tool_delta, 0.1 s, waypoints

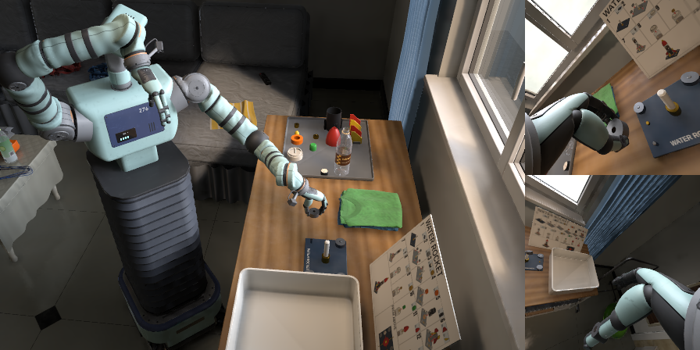R -277 598 989, 0 100 0, 54 0 -84, 81, tips 13 -10 103, 18 89 104, 3 90 105. L 156 1085 1114, 0 100 1, -98 1 -18, 26, tips 13 -19 104, 17 -58 105, 3 -59 105. Base. Camera 1242, -1 63 77, 100 2 0

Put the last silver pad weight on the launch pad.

R500500500500500500500 L505505587500501496486t500484496i499509498m501508497 B501499500
